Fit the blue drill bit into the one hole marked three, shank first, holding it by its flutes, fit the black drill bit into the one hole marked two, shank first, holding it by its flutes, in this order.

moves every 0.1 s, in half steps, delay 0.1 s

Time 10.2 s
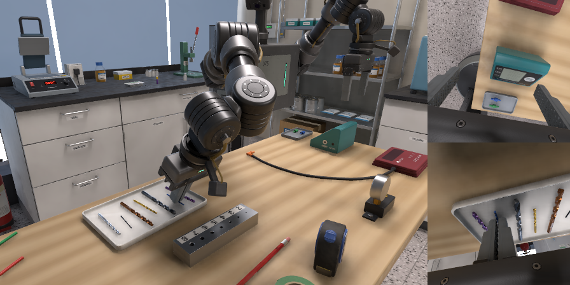C520 R485580387467588533429499430002e516505431 L613546480500600500427500432110e625466546

R526470488471504481500
R527472486468506478500
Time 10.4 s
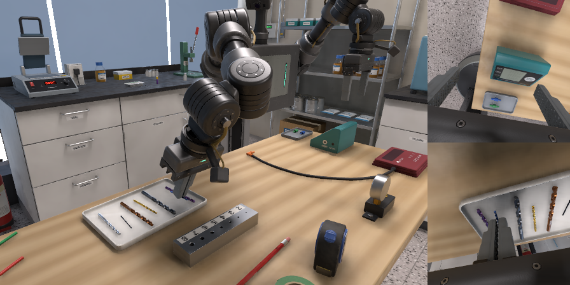C520 R487577386472592526428497431002e511499433 L613546480500600500427500432110e625465546

R528474483467506476500
R529474485467506476500
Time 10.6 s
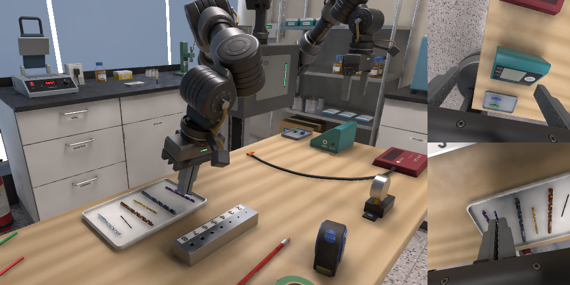C520 R490574385480597516426495433002e502492436 L613546480500600500427500432110e625465546

R529474485467506476500
R529474487467506476500
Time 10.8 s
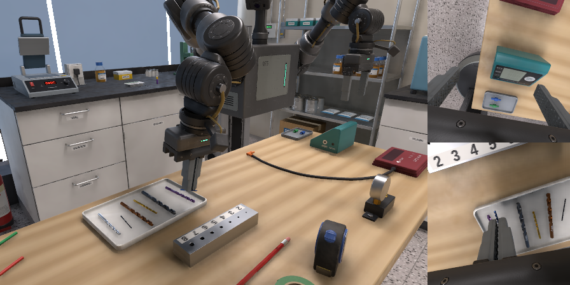C520 R493572383488599505424494435002e491488440 L613546480500600500427500432110e625466546

R527476488467506476500
R527480486468504478500e411502537
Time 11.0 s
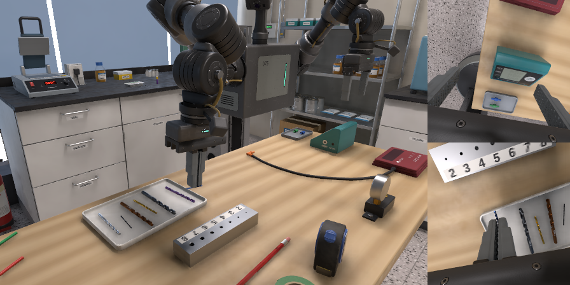C520 R495570382494600497423493437002e481486443 L613546480500600500427500432110e625466546

R526484484468504478500
R526486484468506478500
